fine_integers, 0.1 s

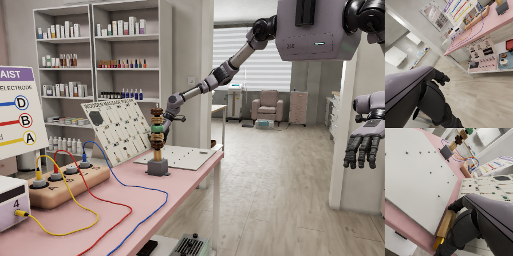R 350 -654 782, 12 -23 -97, 88 47 0, 96, tips 15 -12 123, 26 104 125, 5 106 125, -11 40 66, -27 38 59. L 292 316 897, 20 14 -97, -97 19 -17, 96, tips 15 12 123, 26 -105 124, 5 -106 125, -16 -106 122, -40 -102 103. Base. Camera 1165 587 1141, -63 -75 -18, -77 64 1
34957,-65430,78202,15030,24934,-2035,9600,1491,-1194,12270,2582,10448,12476,500,10649,12528,-1133,4040,6612,-2707,3769,5902,29218,31570,89691,-18491,22221,-290,9600,1504,1198,12309,2592,-10542,12444,500,-10619,12530,-1612,-10633,12168,-3973,-10203,10318,0,0,0

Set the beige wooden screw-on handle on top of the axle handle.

34965,-65367,78158,15034,24927,-2036,9600,1485,-849,12368,2584,10319,12518,500,10451,12526,-1156,3985,6541,-2718,3790,5855,29215,31579,89692,-18489,22223,-290,9600,1503,1196,12310,2592,-10542,12444,500,-10618,12530,-1612,-10633,12168,-3972,-10202,10319,25,-7,0
